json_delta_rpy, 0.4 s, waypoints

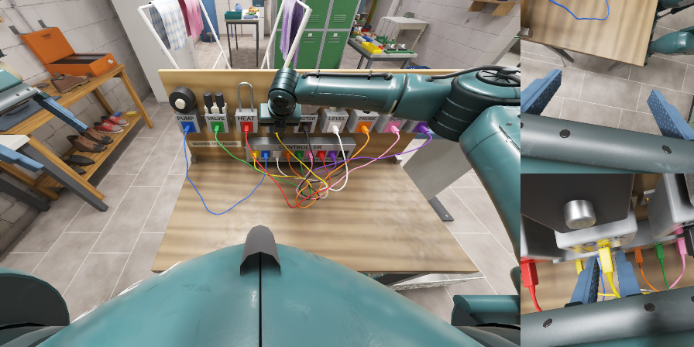R 598 -54 204, 51 0 -86, 0 -100 1, 22. L 380 402 324, 0 -44 -90, -100 0 0, 110. Base. Head 0 49. Camera 107 0 544, 66 0 -75, 0 -100 0

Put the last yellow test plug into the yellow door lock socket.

{"right": {"position": {"x": -6.9, "y": 0.2, "z": -0.1}, "rotation": {"roll": 0.0, "pitch": 2.4, "yaw": 0.0}, "grip": 0.18}, "left": {"position": {"x": 0.0, "y": 0.1, "z": 0.1}}, "base": {"forward": -0.1, "left": 0.1, "turn_left": 0.0}}
